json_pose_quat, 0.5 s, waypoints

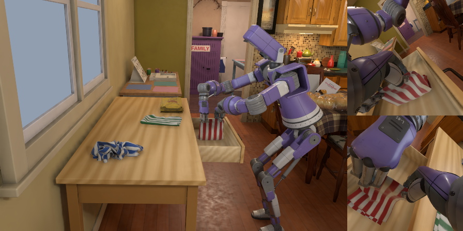R 522 -42 827, 0 -29 -96, 4 96 -29, 2, tips 16 42 122, 21 58 124, 4 59 124, -13 55 121. L 415 -42 827, 0 -29 -96, -4 96 -29, 1, tips 16 -44 121, 20 -60 124, 4 -59 124, -13 -57 121. Base. Camera 785 1836 1450, -2 -95 -30, -100 2 2
{"right": {"position": [0.522, -0.042, 0.827], "rotation": [0.001, 0.018, 0.989, -0.149], "gripper": 0.002, "thumb": [0.016, 0.042, 0.122], "index": [0.021, 0.058, 0.124], "middle": [0.004, 0.059, 0.124], "ring": [-0.013, 0.055, 0.121]}, "left": {"position": [0.415, -0.042, 0.827], "rotation": [0.001, 0.018, -0.989, 0.148], "gripper": 0.001, "thumb": [0.016, -0.044, 0.121], "index": [0.020, -0.060, 0.124], "middle": [0.004, -0.059, 0.124], "ring": [-0.013, -0.057, 0.121]}, "base": [0.000, 0.000, 0.000]}

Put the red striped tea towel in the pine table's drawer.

{"right": {"position": [0.523, 0.041, 0.726], "rotation": [0.005, 0.019, 0.988, -0.154], "gripper": 0.000, "thumb": [0.017, 0.052, 0.118], "index": [0.021, 0.050, 0.122], "middle": [0.004, 0.057, 0.123]}, "left": {"position": [0.415, 0.041, 0.726], "rotation": [0.002, 0.018, -0.988, 0.152], "gripper": 0.000, "thumb": [0.017, -0.051, 0.119], "index": [0.020, -0.054, 0.122], "middle": [0.004, -0.057, 0.123], "ring": [-0.013, -0.057, 0.122]}}
